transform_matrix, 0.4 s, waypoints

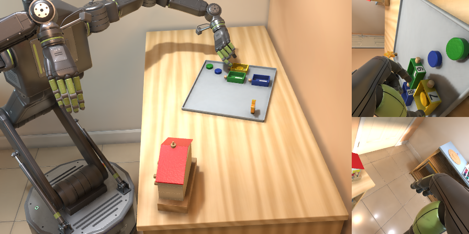R 472 -160 360, -1 0 -100, 94 -34 0, 96, tips 15 -12 123, 21 106 124, 4 106 125, -13 107 122, -28 104 102. L 348 674 57, 59 28 -76, -44 90 0, 36, tips 15 -11 124, 15 -82 125, 6 -44 74, -10 -40 66, -22 -39 59. Base. Camera 1353 -618 1000, -58 54 -61, 71 71 -4
right matrix: 0.339 0.941 -0.005 0.472 0.941 -0.339 0.000 -0.160 -0.002 -0.005 -1.000 0.360; gripper: 0.096; thumb: 0.015 -0.012 0.123; index: 0.021 0.106 0.124; middle: 0.004 0.106 0.125; ring: -0.013 0.107 0.122; little: -0.028 0.104 0.102
left matrix: -0.682 -0.436 0.587 0.348 -0.333 0.900 0.281 0.674 -0.651 -0.004 -0.759 0.057; gripper: 0.036; thumb: 0.015 -0.011 0.124; index: 0.015 -0.082 0.125; middle: 0.006 -0.044 0.074; ring: -0.010 -0.040 0.066; little: -0.022 -0.039 0.059
base: 0.000 0.000 0.000

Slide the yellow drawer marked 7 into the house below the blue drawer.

right matrix: 0.339 0.941 -0.006 0.472 0.941 -0.339 0.001 -0.160 -0.001 -0.006 -1.000 0.360
left matrix: -0.691 -0.428 0.583 0.353 -0.327 0.904 0.276 0.676 -0.645 0.000 -0.764 0.039; gripper: 0.027; thumb: 0.015 -0.020 0.124; index: 0.015 -0.077 0.125; little: -0.021 -0.039 0.060
